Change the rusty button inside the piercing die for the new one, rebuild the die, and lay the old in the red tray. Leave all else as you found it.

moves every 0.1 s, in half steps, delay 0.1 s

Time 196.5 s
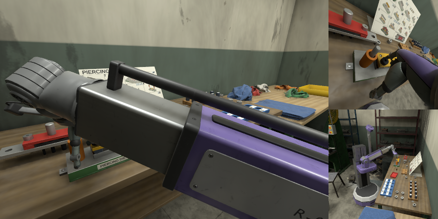C519 R451562339500600501512499599069t515490622i515612615m507536587r491531578l482532570e475519304

R468500457i499488505
R446500485i502488505
R446502516i505490504
R470502545i504498501
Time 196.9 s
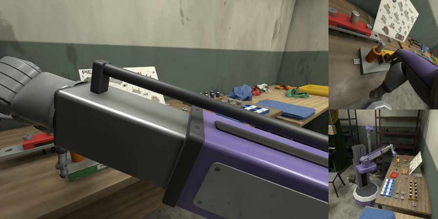C519 R443563335500600501513499599062t515490622i514599620m507536587r491531578l482532570e467519301

R508498549i502503499
R538496536i500505499
R551498510
R551498480i497503499
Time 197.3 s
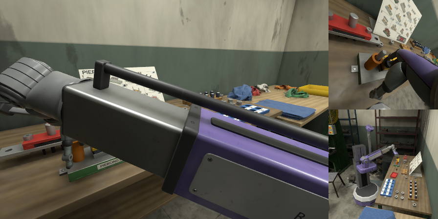C519 R447563342500600500511500599066t515490622i520607618m507536587r491531578l482532570e471519307

R533498456i495497501
R499500443i496492503
R468500457i499489504
R448500483i502490504
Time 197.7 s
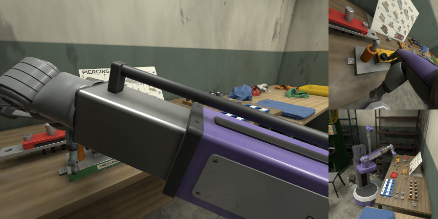C519 R450562334500600501513499599066t515490622i511607616m507536587r491531578l482532570e473519301

R448500516i505492504
R470502545i503498501
R507498548i502502500
R537498538i501504499
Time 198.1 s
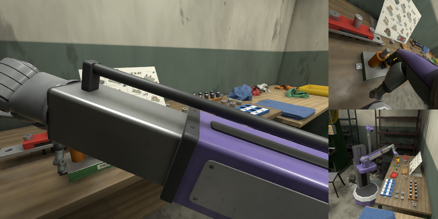C519 R443563340500600500512500599063t515490622i516600620m507536587r491531578l482532570e467519306

R551498510i500504499
R553498480i497503499
R533498456i496498501
R501498443i496492503
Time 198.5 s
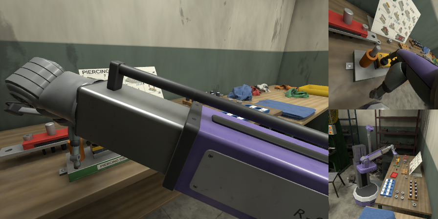C519 R451562339500600501511499599069t515490622i516612615m507536587r491531578l482532570e475519305

R468500455i499490504
R446500483i502490504
R448502516i504493503
R473500543i503500501
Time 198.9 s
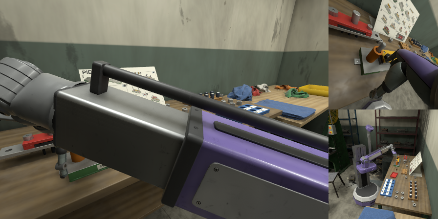C519 R443563335500600501512499599063t515490622i514600619m507536587r491531578l482532570e468519301

R508498549i502503500
R537496538i501503499
R556498517i500503499
R562498498
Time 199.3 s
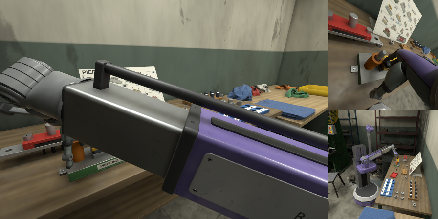C519 R447562343500600500511500599066t515490622i520606618m507536587r491531578l482532570e472519308

R551498488
R529498489i496496501
Ri499498501
Ri500499500
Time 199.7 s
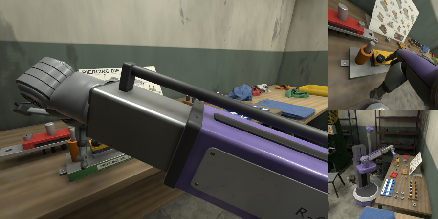C519 R454562341500600500512500599064t515490622i515603619m507536587r491531578l482532570e478519306

hold
R501498496
R495498487
R487498475498500500500
R477498463
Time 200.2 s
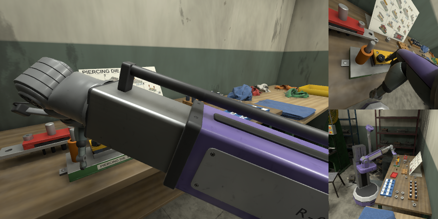C519 R453562339500600500512500599064t515490622i515603619m507536587r491531578l482532570e476519304

R468498459
R454500474
R447500501i505499501
R463500533500498500500
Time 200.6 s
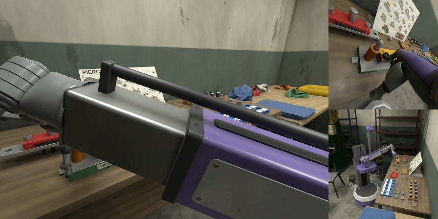C519 R446562333500600500512500599064t515490622i514603619m507536587r491531578l482532570e468519301

R490498551i501501500
R523498546
R547498530i499500500
R560498506i499500500
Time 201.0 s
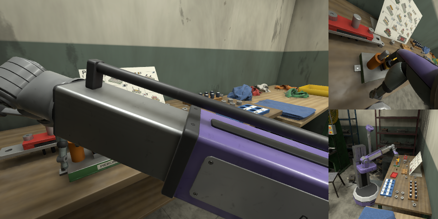C519 R445562341500600500511500599065t515490622i518604619m507536587r491531578l482532570e470519308

R560498488i498498501
R537498457i497495502
R504498440i497496501
R453498458i498499500
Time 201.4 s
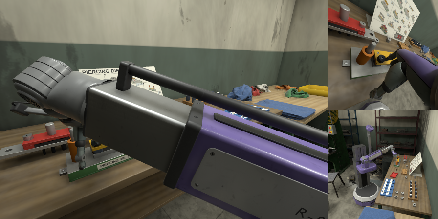C519 R453562337500600500511500599064t515490622i516603619m507536587r491531578l482532570e477519302

R420500494i500501500
R434500536
R482500558
R549498542
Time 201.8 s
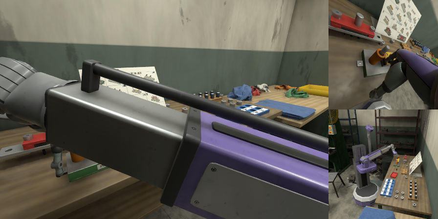C519 R442563338501600500512500599064t515490622i516603619m507536587r491531578l482532570e466519305

R588496508
R572498466
R526500440i496493503
R458500457i498495502
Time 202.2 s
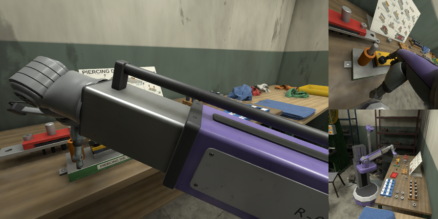C519 R453562338500600500511500599065t515490622i516605618m507536587r491531578l482532570e477519302

R418498492i499499501
R434498534
R482498558i501503499
R549498542
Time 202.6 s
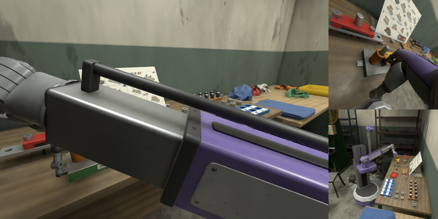C519 R441562338501600500512500599064t515490622i515603619m507536587r491531578l482532570e466519305

R586498509i500501500
R572498466
R528498440i497493503
R460500455i498494502
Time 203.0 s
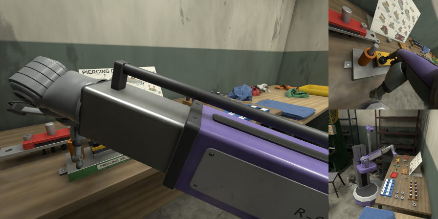C519 R453562338500600500511500599066t515490622i516606618m507536587r491531578l482532570e477519302

R418500492i499498501
R434500534i499500500
R480498557i501503499
R549498542
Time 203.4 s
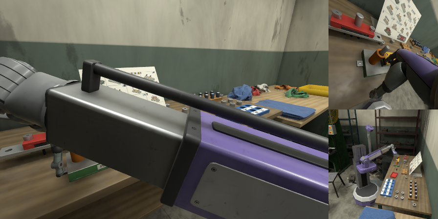C519 R442563338501600500512500599064t515490622i515602619m507536587r491531578l482532570e466519305

R586498507
R572498466i499500500
R526498440i497493503
R458500457i498494502
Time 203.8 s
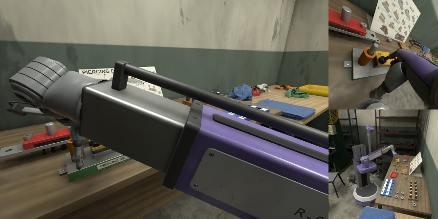C519 R453562338500600500511500599065t515490622i516605618m507536587r491531578l482532570e477519302

R418500492i499499501
R436498534
R482498558
R549498542
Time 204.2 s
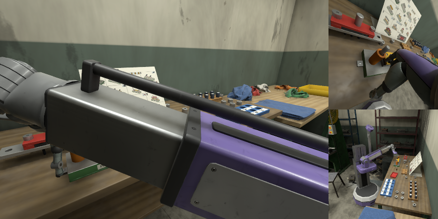C519 R442562338501600500512500599064t515490622i515603619m507536587r491531578l482532570e466519305

R586498507
R572498466
R526498440
R458500455i498495502
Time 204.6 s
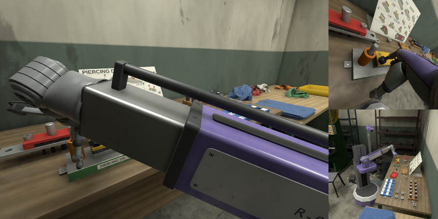C519 R453562338500600500511500599065t515490622i516605618m507536587r491531578l482532570e477519302

R418500492i500499501
R434500536
R482498558
R550498543i500501500
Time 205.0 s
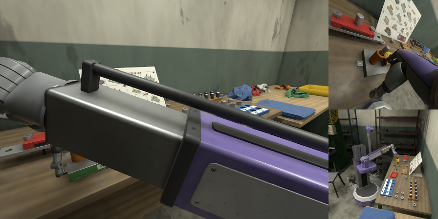C519 R441563338501600500512500599064t515490622i515602619m507536587r491531578l482532570e466519306

R588498508
R572498466
R526498440i497494502
R458498455i498496502
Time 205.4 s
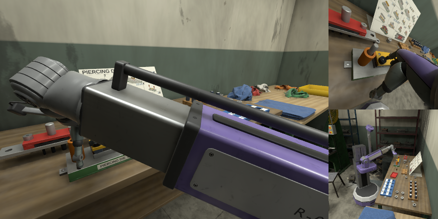C519 R453562338500600500511500599065t515490622i516605618m507536587r491531578l482532570e477519302

R418500492i499499501
R434500534
R482500558
R549498542i501501500
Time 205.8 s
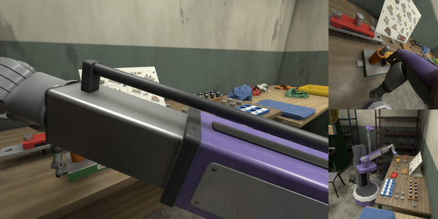C519 R441563338501600500512500599064t515490622i515602619m507536587r491531578l482532570e466519305

R587496514
R576498495
Ri496494502
Ri498497501
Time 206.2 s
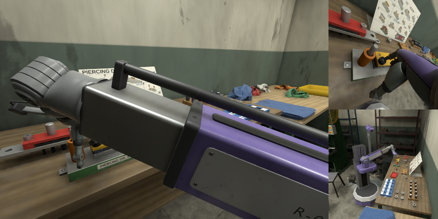C519 R454562341500600500511500599065t515490622i517604618m507536587r491531578l482532570e478519306

Ri499499500
R502498500i499500500
R507486504
R516466509
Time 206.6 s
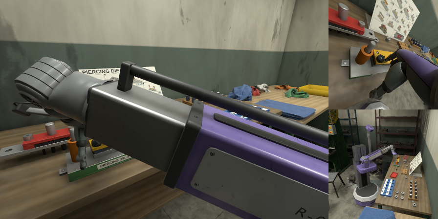C519 R454562341500600500512500599064t515490622i516603619m507536587r491531578l482532570e478519306

R536458524
R565464542
R587476556
R597480563
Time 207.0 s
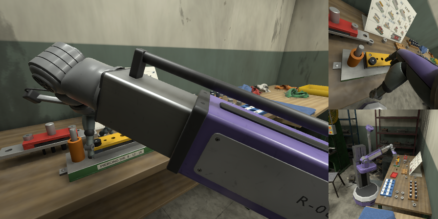C519 R462556346500600500512500599064t515490622i516603619m507536587r491531578l482532570e487514312

R590492557
R574514548
R549536532
R523546515
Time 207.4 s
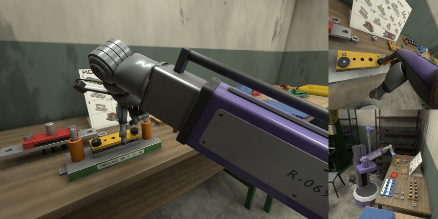C519 R478556357500600499511501599064t515490622i516603619m507536587r491531578l482532570e501516319

R507538504
hold
hold
hold
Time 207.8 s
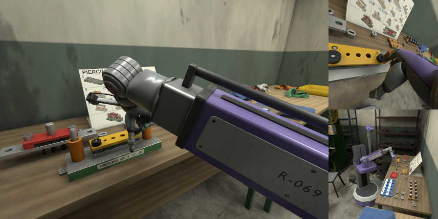C519 R480562358500600500512500599064t515490622i516603619m507536587r491531578l482532570e501520319

R494500489
R487500475
R475500460
R468498459i501500500
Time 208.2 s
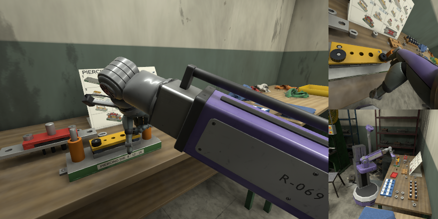C519 R477562354500600500512500599065t515490622i514604618m507536587r491531578l482532570e499520316

R456498477
R448498504i505500501
R463498533i505501500
R490498549
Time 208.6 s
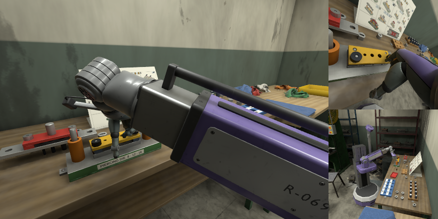C519 R469562353501600500512500599064t515490622i516603619m507536587r491531578l482532570e491520316

R523498546i500501500
R545498528i499500500
R552498494i498500500
R544498466i497498501
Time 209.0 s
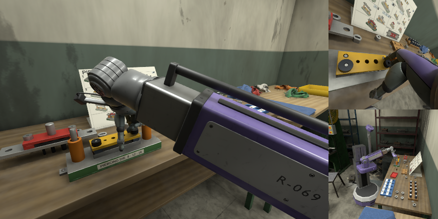C519 R474562359500600500511500599068t515490622i520610616m507536587r491531578l482532570e497520320

R515500448i495493503
R483500445i497488505
R455500468i501488505
R445500499i504490504
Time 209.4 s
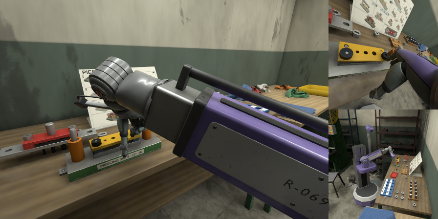C519 R474562351500600501513499599064t515490622i512602618m507536587r491531578l482532570e496520313

R461502533i504496502
R490498549i502503500
R524498544i501505499
R546498526
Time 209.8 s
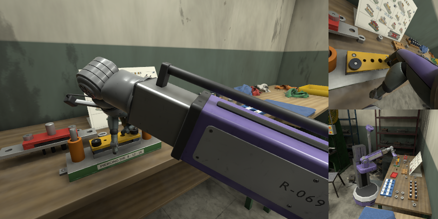C519 R469562358501600500512500599063t515490622i517601619m507536587r491531578l482532570e492520320

R552498494i499503499
R546498466i497501500
R519498447i495495502
R484500446i495489504
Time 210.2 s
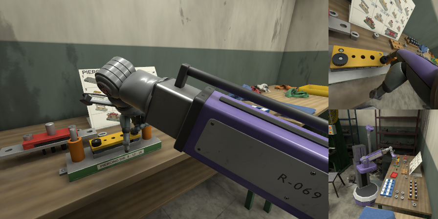C519 R477562355500600500512500599069t515490622i514613614m507536587r491531578l482532570e499520317

R455500468i499487505
R445500499i503489505
R453504531i505492503
R486500548i503500501
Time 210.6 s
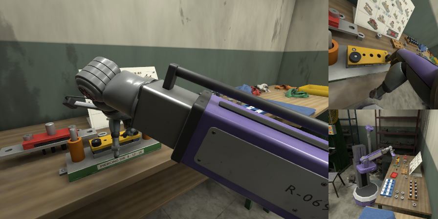C519 R468563353501600500512500599062t515490622i514599620m507536587r491531578l482532570e491520316

R524498544i502504499
R548498526i500505499
R554498495
R546498466i497501500
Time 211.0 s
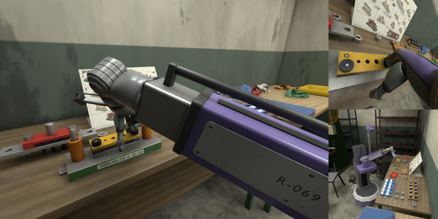C519 R474562359500600500511500599067t515490622i520609617m507536587r491531578l482532570e497520320

R517498448i496495502
R484500446i496490504
R455500468i500488505
R445500497i504490505
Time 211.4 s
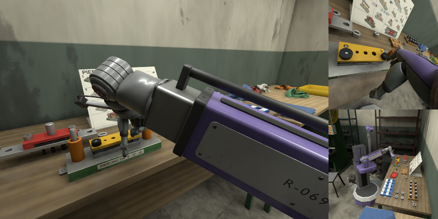C519 R475562351500600501514499599065t515490622i511604617m507536587r491531578l482532570e496520314

R455504532i505494503
R486500548i502501500
R524496544i501504499
R547498528
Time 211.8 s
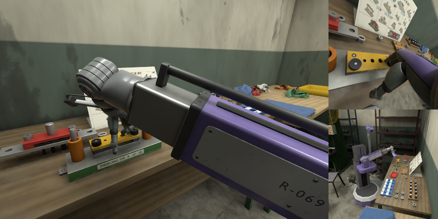C519 R469562358501600500512500599063t515490622i517600620m507536587r491531578l482532570e492520320

R560498506i499504499
R561498490
R542498486
Ri498497501
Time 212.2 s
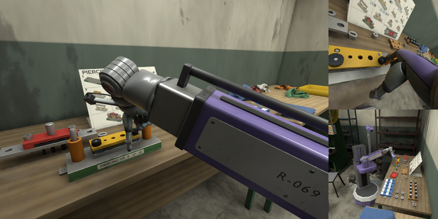C519 R479562358500600500511500599065t515490622i516605618m507536587r491531578l482532570e501520319

R502500498500500500500
Ri500499500
R502498498
R499498494
R491498482
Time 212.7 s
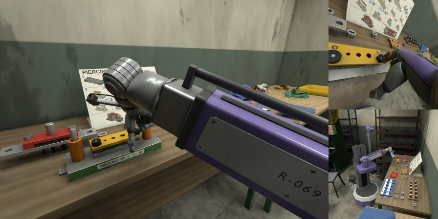C519 R480562358500600500511500599064t515490622i515603619m507536587r491531578l482532570e502520319

R482498468
R472498458
R462498466
R449498488i504499501
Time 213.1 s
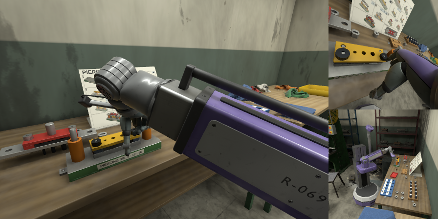C519 R476562352500600500512500599065t515490622i512604618m507536587r491531578l482532570e497520314

R453498519
R475498544
R506498550
R537498538
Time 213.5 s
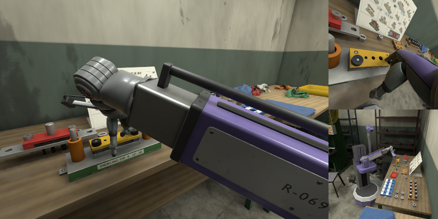C519 R468562356501600500511500599064t515490622i516603619m507536587r491531578l482532570e491520319

R556498517i499500500
R562498498
R549500471i497497501
R524500444i497496501
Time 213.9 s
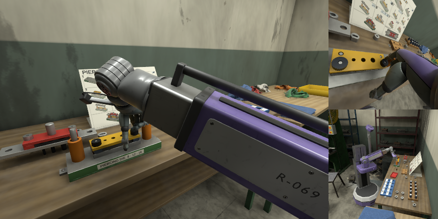C519 R478562359500600500511500599065t515490622i516605618m507536587r491531578l482532570e501520319

R479500445
R430498474i499500500
R421498517i501501500
R455498552
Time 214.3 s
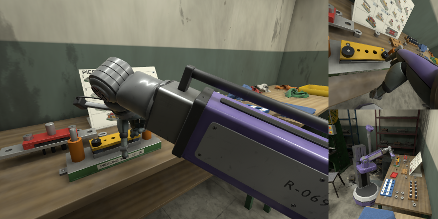C519 R471562351500600500511500599064t515490622i515603619m507536587r491531578l482532570e492520315

R517498555
R574498527
R583498484
R552500447i498497501
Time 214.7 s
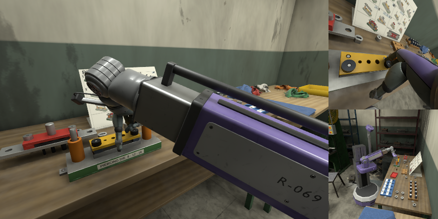C519 R475562359500600500511500599067t515490622i519609617m507536587r491531578l482532570e500520319

R489500443i497493502
R432500472i499497501
R422498515i499500500
R455498550
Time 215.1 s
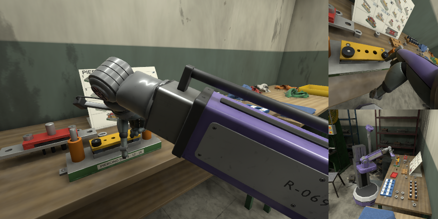C519 R471562351500600500511500599064t515490622i515602619m507536587r491531578l482532570e492520315

R516498552
R574498527
R584498487
R553498448
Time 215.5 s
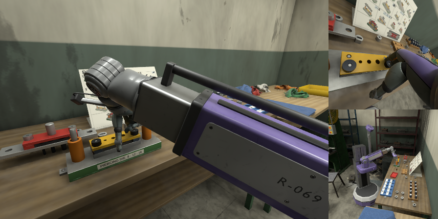C519 R475562359500600500511500599067t515490622i520609617m507536587r491531578l482532570e499520319

R492500441i497493502
R433500470
R422500515i500499500
R455498550i501501500
